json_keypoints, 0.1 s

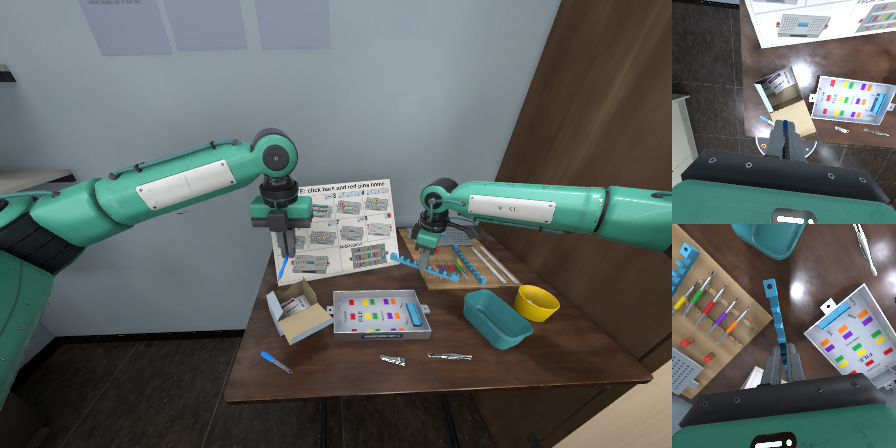R 629 -272 878, 1 -1 -100, -83 56 -1, 9. L 537 83 1001, 0 -1 -100, -8 -100 1, 5. Base. Camera 146 -4 1295, 86 -3 -50, -4 -100 0
{"right": {"points": [628.4, -270.9, 998.2, 641.1, -280.1, 878.3, 617.4, -264.0, 878.0]}, "left": {"points": [536.7, 83.6, 1120.8, 536.2, 70.5, 1000.9, 538.2, 95.3, 1000.8]}, "base": [0.0, 0.0, 0.000]}

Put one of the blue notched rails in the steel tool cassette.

{"right": {"points": [605.0, -212.0, 996.5, 614.7, -215.6, 876.5, 596.1, -207.9, 876.5]}, "left": {"points": [536.7, 83.5, 1120.9, 536.4, 72.7, 1000.9, 538.0, 92.9, 1000.8]}}
